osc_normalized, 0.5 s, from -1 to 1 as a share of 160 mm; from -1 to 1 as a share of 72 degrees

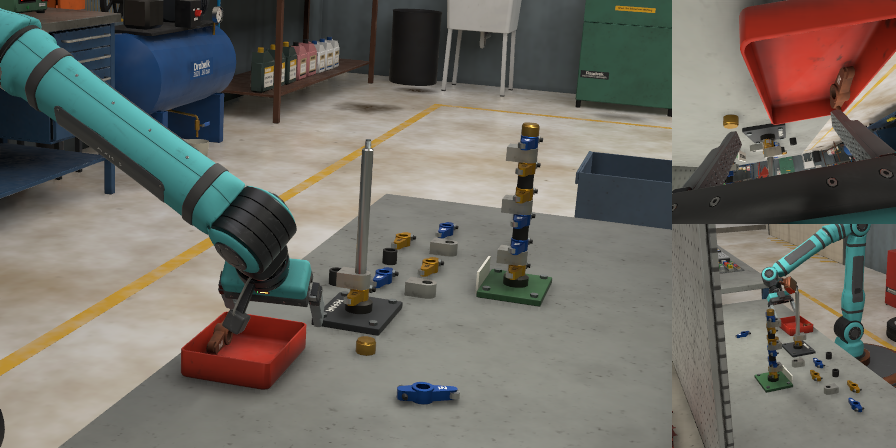R 441 278 83, -30 63 -72, -91 -43 0, 106. Camera 1331 -882 615, -55 79 -26, 81 58 5

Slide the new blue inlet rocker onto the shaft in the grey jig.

[0.713, 0.074, -0.028, 0.037, 0.021, 0.121, -0.92]
